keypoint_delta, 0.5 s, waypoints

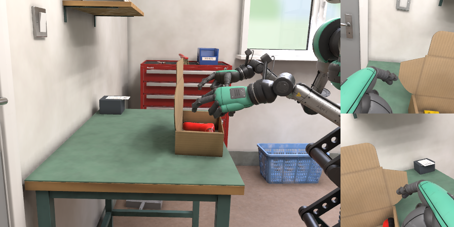R 178 202 1327, -52 65 -56, -82 -18 54, 96, tips 15 -12 123, 24 105 125, 7 106 125, -10 40 66, -22 39 59. L 132 203 942, -31 66 68, 95 21 23, 96, tips 15 12 123, 23 -106 124, 6 -106 125, -10 -40 66, -21 -39 60. Base. Camera 1152, 0 22 97, 100 -2 0

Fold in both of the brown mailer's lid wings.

R511505528453464484487490529t500500500i500501500m500500500r500500500l500500500 L519510507443459534469488461t500500500i500500500m500500500r500500500l500500500 B500500500
